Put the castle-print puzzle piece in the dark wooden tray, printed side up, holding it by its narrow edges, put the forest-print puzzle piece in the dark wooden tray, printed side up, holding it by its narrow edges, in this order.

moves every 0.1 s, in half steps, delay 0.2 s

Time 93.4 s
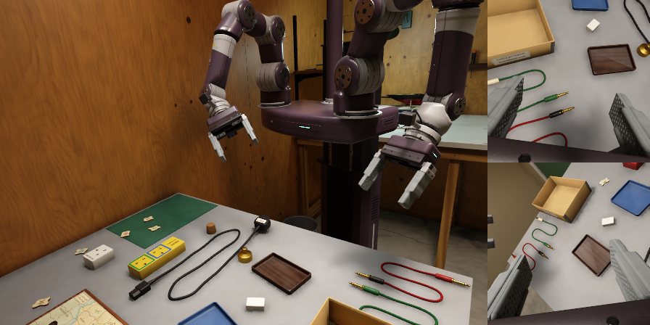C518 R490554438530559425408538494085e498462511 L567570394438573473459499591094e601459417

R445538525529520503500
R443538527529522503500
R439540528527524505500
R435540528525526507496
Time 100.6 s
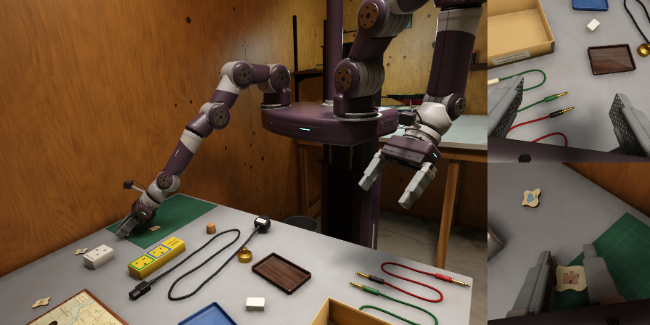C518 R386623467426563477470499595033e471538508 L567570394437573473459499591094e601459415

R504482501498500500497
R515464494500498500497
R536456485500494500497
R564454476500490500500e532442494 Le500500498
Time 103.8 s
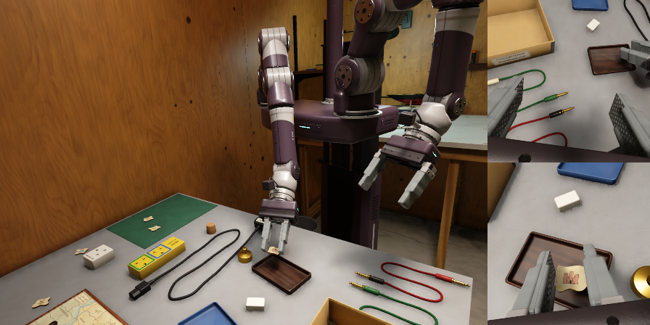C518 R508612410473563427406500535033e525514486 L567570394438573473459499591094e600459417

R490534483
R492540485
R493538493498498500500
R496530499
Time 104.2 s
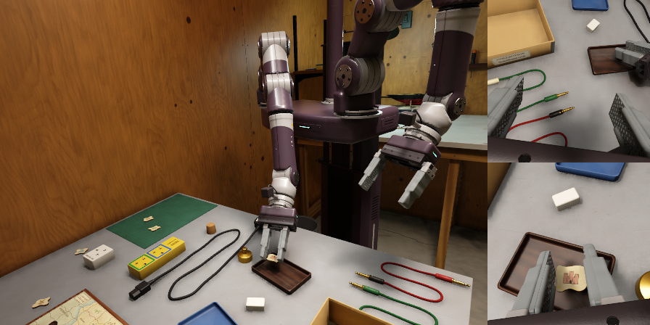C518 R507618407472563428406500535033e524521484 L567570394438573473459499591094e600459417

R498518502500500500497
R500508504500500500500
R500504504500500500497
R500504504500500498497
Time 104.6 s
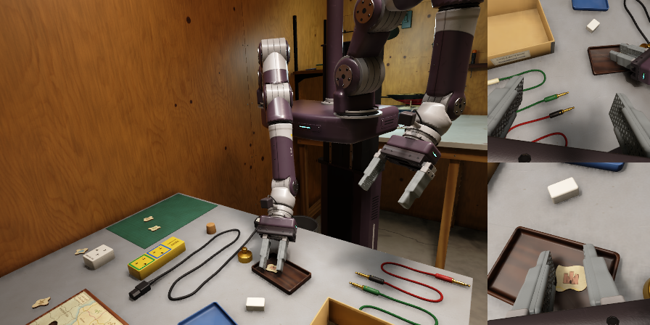C518 R506622407473562427406500535033e523526484 L567570394438573473459500591094e600459417

R500504504502500498497
R500504504502500500497
R500504504500500500497
R500504504500500498497
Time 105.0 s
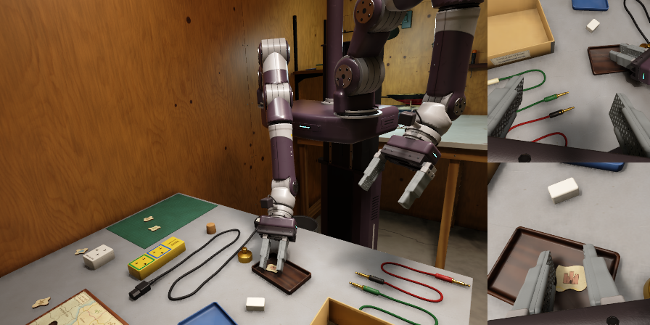C518 R506622407473562427406499535033e523526484 L567570394438573473459499591094e600459417

hold
hold
R500504504502500500510
R500504504502500500508
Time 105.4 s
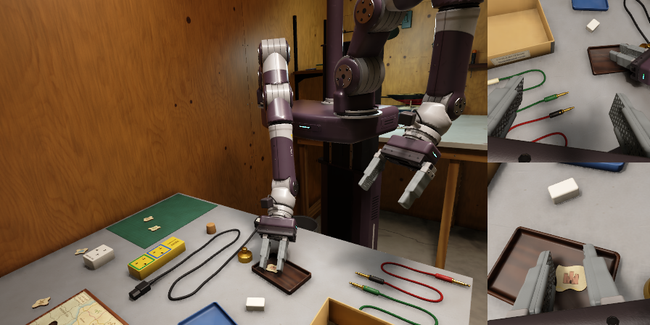C518 R506622407473562426406500535033e523526484 L567570394438573473459499591094e600459417

R499504504
hold
R499498504
R499488504
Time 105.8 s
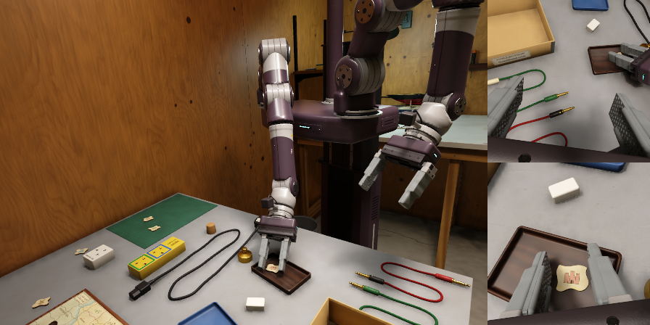C518 R506622407473562427406499535041e524526484 L567570394438573473459499591094e600459417

R491472507500502498500
R478458517500504498500
R460452531500512500505
R437452548498524502500
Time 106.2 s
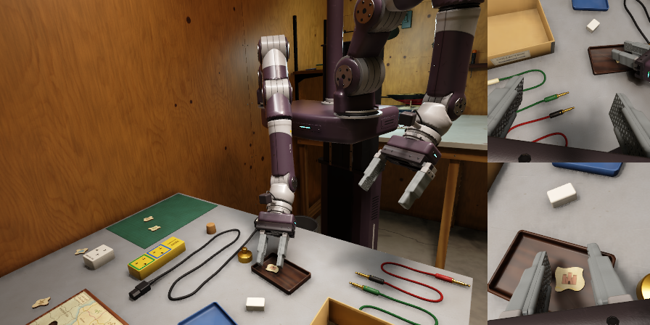C518 R504617408472563427407500536041e522520485 L567570394437573473459499591094e600459417

R423456558496534502500
R421464558498536502500
R421470558498538502504
R419476560498540502500
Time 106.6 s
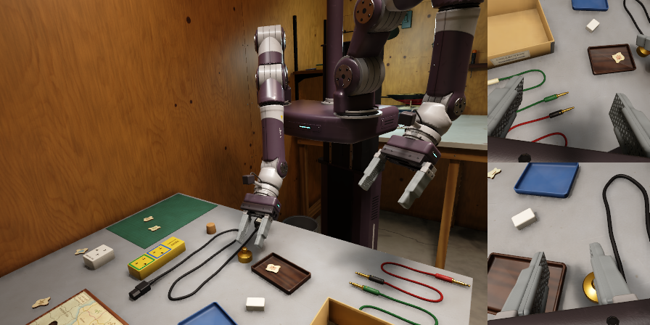C518 R489608420457561434417500555046e518510489 L567570394437573473459499591094e600459417

R421480560498538502500
R421482560498538502500
R421484560498538502503
R423486558500538502500
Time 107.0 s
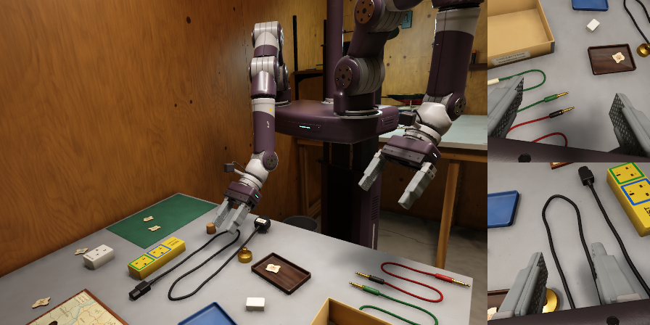C518 R472603433439560448435501576050e514505491 L567570394437573473459499591094e600459417

R425488560500540502500
R425490560500540504500
R425492560500538502503
R425492560500538502500
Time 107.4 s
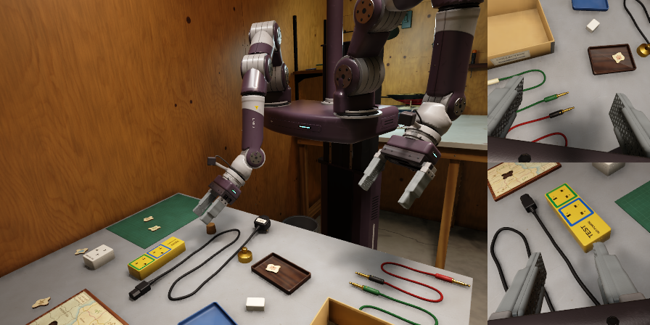C518 R455601445427559467459500591053e508503492 L567570394437573473459499591094e600459417

R425494560500538502500
R425496560500538502500
R425496562500538502504
R425498562500538500500
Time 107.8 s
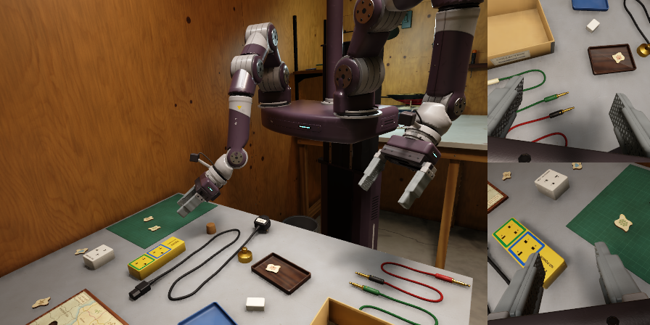C518 R439600458420559488486500599056e500503492 L567570394438573473459499591094e600459417

R430502557500536500500
R443504547500530500500
R458504535500522500500
R473504526502514502500
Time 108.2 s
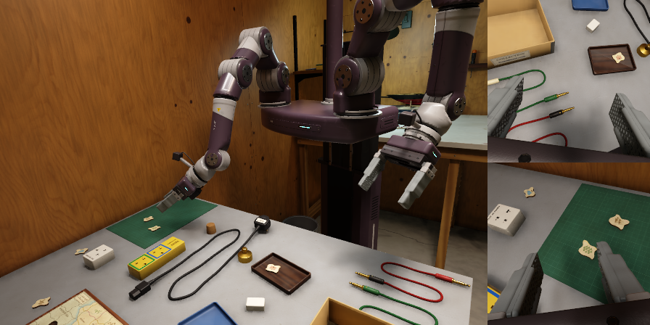C518 R424600469420559509511501599060e491506493 L566570394438573473459499591094e600459417

R484502516500508502503
R493500509500504500500
hold
hold
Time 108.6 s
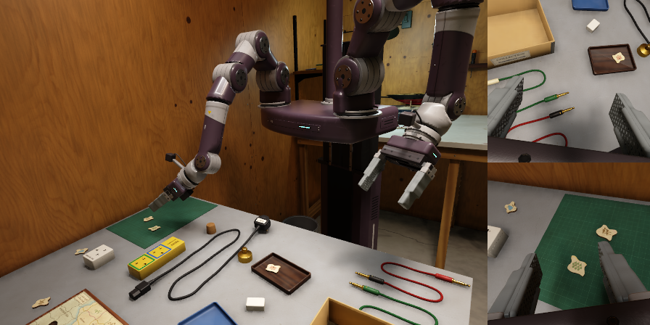C518 R420601472420559515519500598063e488508493 L566570394438573473459499591094e601460417

hold
hold
R485516506500500500496
R467534510500498500489
R463552511498498500500
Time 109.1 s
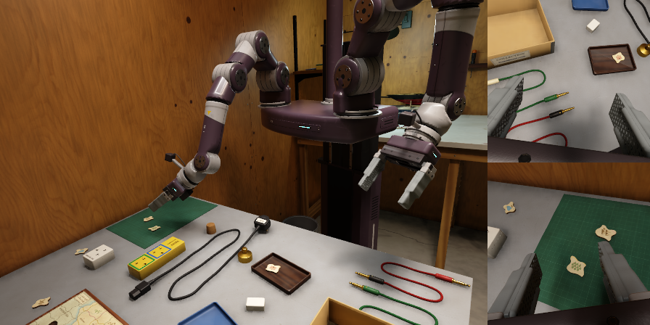C518 R418603473421559516519500598059e487510493 L567570394438573473459499591094e600459417

R467564510498498500495
R481560506
R492548503
R498534502
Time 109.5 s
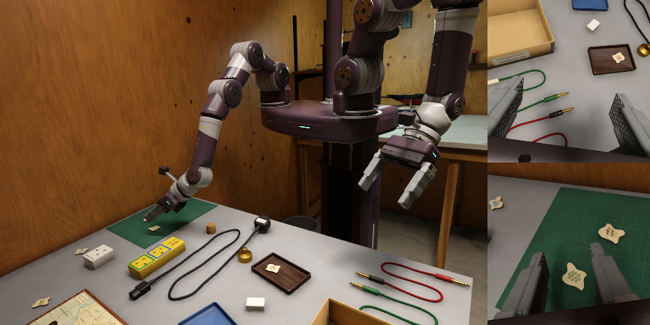C518 R412616475421559515518500598047e483523494 L566570394438573473459499591094e600459417

R500522502
hold
R500502502498498500497
hold
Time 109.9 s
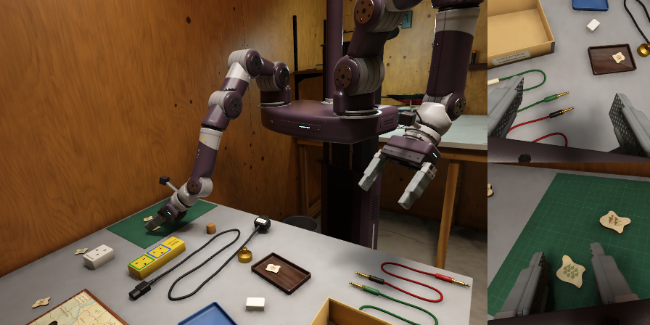C518 R411621475420559514518500598047e482528494 L566570394438573473459499591094e601460417

R500498502500500500500
hold
hold
R500506502
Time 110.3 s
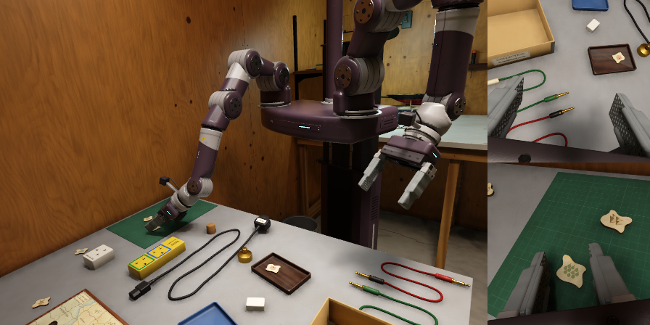C518 R411621475420559514517500598044e483528494 L566570394438573473459499591094e600460417

R500512502500500500497
R500508504
R500504502498500500497
hold
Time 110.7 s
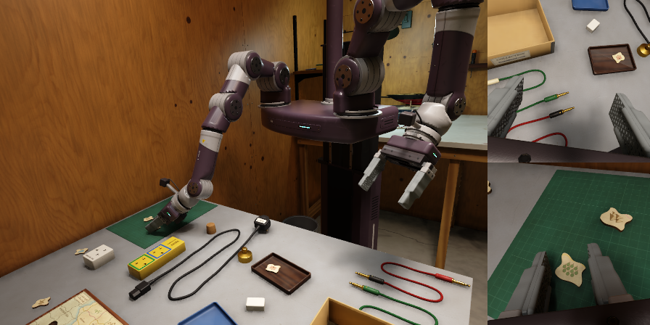C518 R411623475420558514518500598041e483530494 L567570394438573473459499591094e600460417

R500504500500500498497
hold
R500502500498498498497
hold
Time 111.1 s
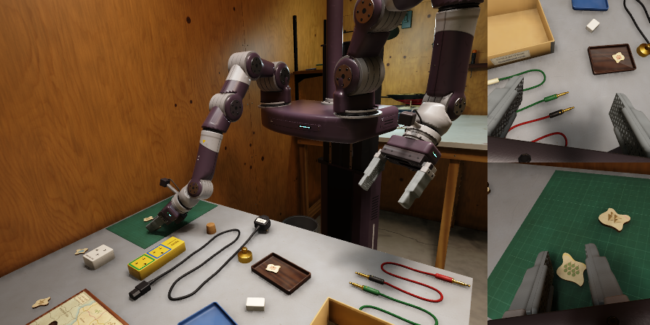C518 R411623475420558515518499598037e483530494 L567570394437573473459499591094e600460417

R498502500498500500497
hold
R500502502498500500497
R500502502498500500497
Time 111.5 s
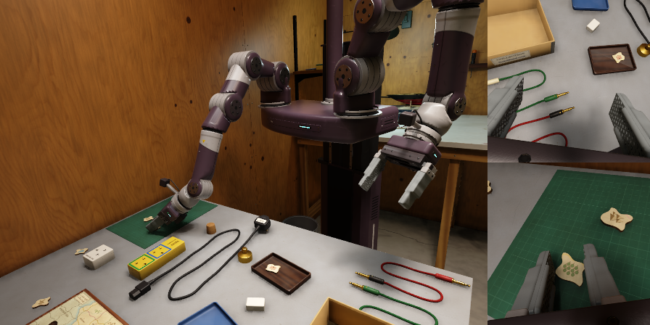C518 R411623475420558514518500598033e483530494 L567570394438573473459499591094e601460417

R500504502500500498497
R500504502500500498497
R500502502498500500497
R500502502498500500497
R500504502498500498497
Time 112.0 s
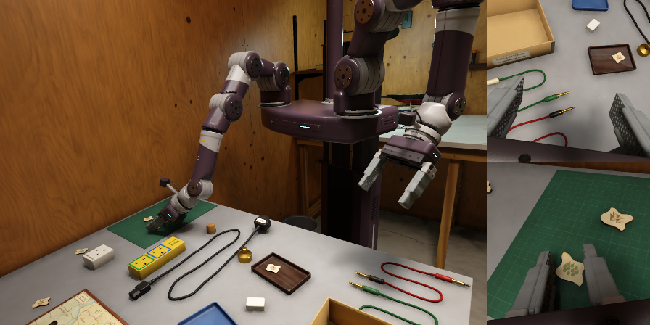C518 R411623475420558514518500598033e483530494 L567570394438573473459499591094e600460417

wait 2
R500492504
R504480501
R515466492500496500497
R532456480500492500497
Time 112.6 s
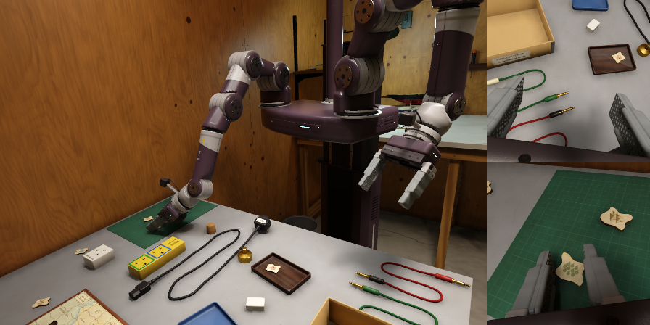C518 R411622475420559514518501598033e483528494 L566570394438573473459499591094e600460417

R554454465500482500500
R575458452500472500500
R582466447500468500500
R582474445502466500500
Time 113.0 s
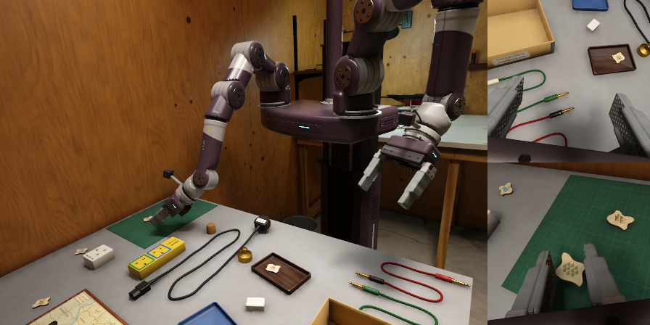C518 R421613468419559505507501600034e490516492 L566570394438573473459499591094e601460417

R582480445500464500500
R582484445500462500500
R580488446500462500497
R580490448500462498497e541492509
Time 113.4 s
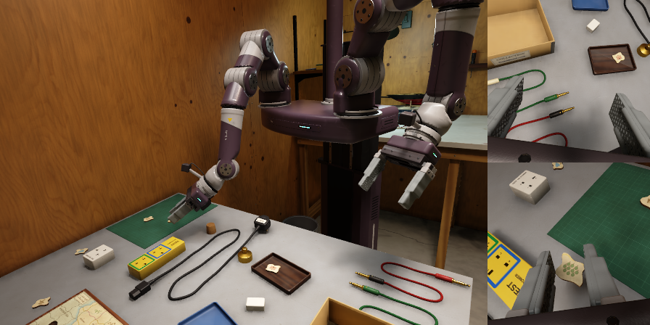C518 R439607456420558484481500598033e500510492 L566570394438573473459499591094e600459417

R580492448500462498497e539492507 Le500500502
R580494446498464500497
R582496445500462500500
R582496445500462500500
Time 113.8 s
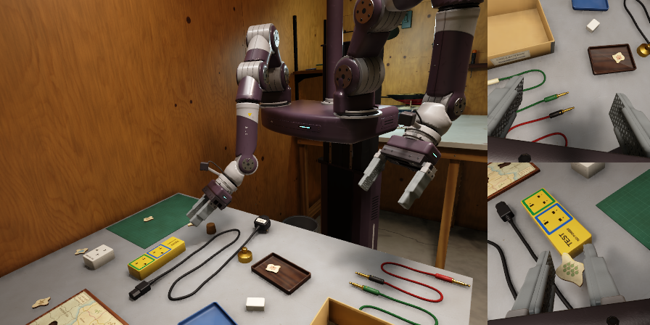C518 R456605443428559463454500589033e509508492 L567570394438573473459499591094e600459417

R582498445500462498500
R584500445500462498500
R584502445498462500497
R584504445498462500500
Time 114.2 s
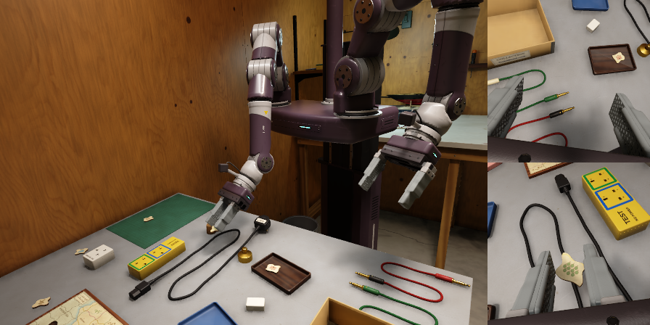C518 R474605431441559445432500573033e515507492 L567570394438573473459499591094e600459417

R586504443500460498500
R588506445500460498500
R590510445500462498497
R588514445500464498500
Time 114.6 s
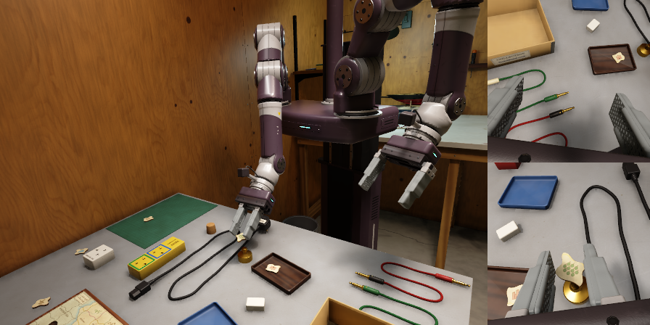C518 R492606418459559430414500551033e521510490 L567570394438573473459499591094e600459417

R576514450500468500500
R564514462500472500500
R543512474500480498500
R526508485498488498500
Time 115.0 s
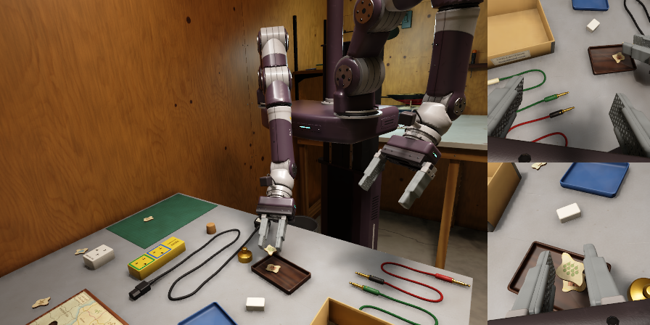C518 R510609407477559423404500529033e525516487 L567570394438573473459499591094e600459417

R513504494
R504500501500498500500
R500498502
hold
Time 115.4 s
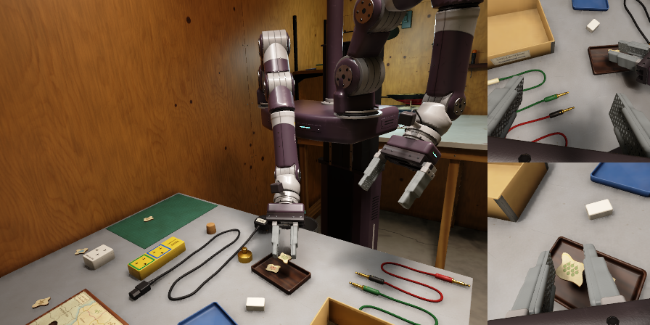C518 R515611404483559421402500521033e525518486 L567570394438573473459499591094e600459417

R500498500
R498498498
R498498498
R498498498
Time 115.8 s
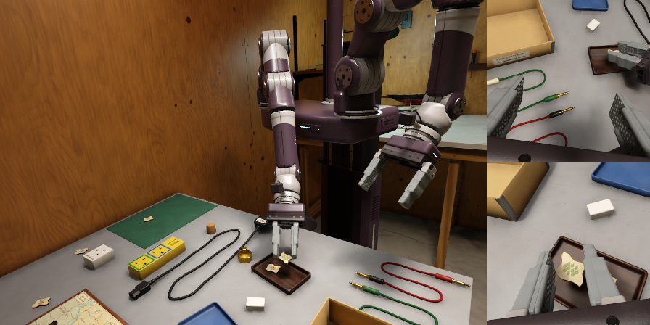C518 R515611404483559421402500521033e525518486 L567570394438573473459499591094e600459417

R498498498500502500500
hold
hold
R498500502
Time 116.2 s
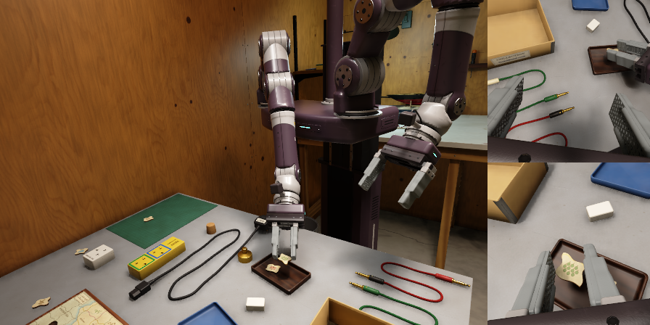C518 R515611403483559421402500522033e525518486 L567570394438573473459499591094e600459417

hold
hold
R500498502
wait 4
R501516488498500500500
R501534478e503518439
R502538480
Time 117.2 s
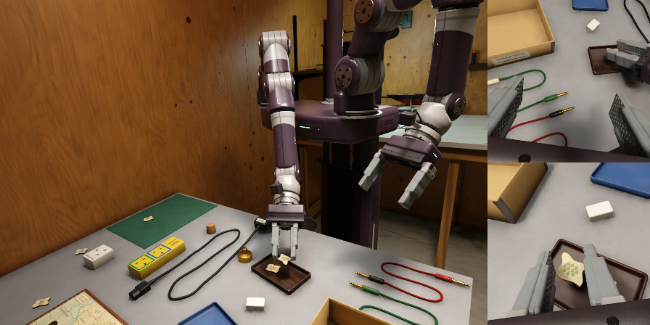C518 R515612402482559421402500522033e525520485 L567570394438573473459499591094e600459417

R501538490500502500500
R500498502500500500500
hold
hold
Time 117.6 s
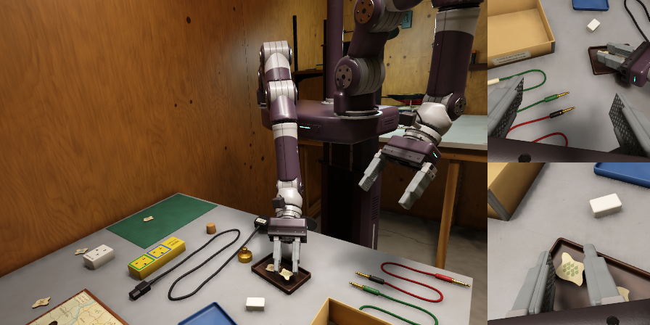C518 R515621399482559421403500522033e525523478 L567570394438573473459499591094e600459417

hold
hold
hold
R498502502 L500502502
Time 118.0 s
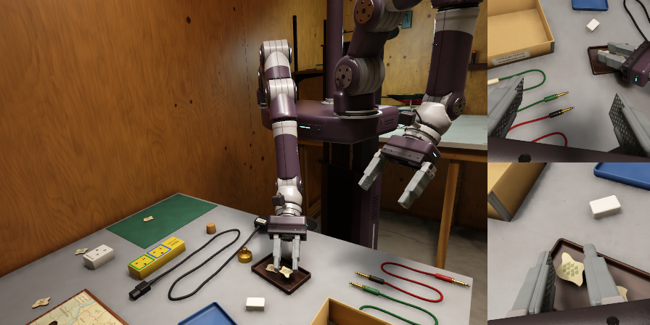C518 R515618399482559421402500522033e525522478 L567570394438573473459499591094e600459417

R499514504e500518500 L500514504e500516500
R500524502e500528500 L500524502e500528502
R500522502e502526500 L498522502e498524502
R500510502 L498510502
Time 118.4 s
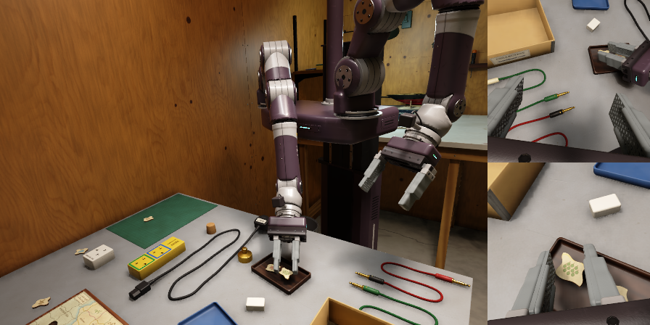C518 R515621399482559421402500522033e525526478 L567573394438573473459499591094e600463417

hold
hold
hold
R500502502500500500510
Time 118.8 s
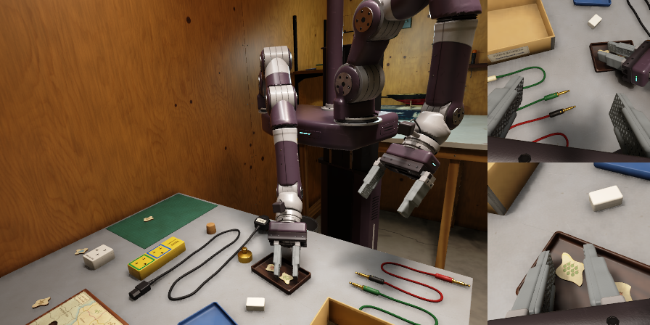C518 R515622399482558421402500522033e525527478 L567575394438573473459499591094e600464417

R500502502500500500508
hold
R499502504
R499500504
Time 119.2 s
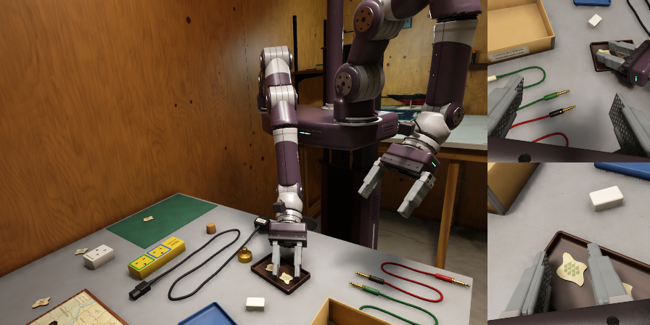C518 R515622399482558420402500522041e525527478 L567575394438573473459499591094e600464417

R499492504
R500480504502500498504
R499464504
R497454508502500500505
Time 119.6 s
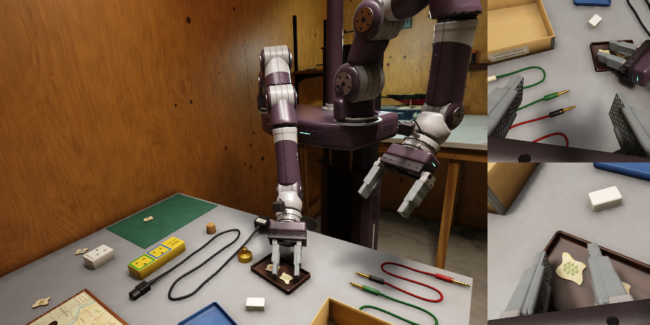C518 R515620399482559421402500522044e525525478 L567575394438573473459499591094e600464417

R494442519504502500500
R491428525506502499505
R490422530506502499500
R490424531504504500504
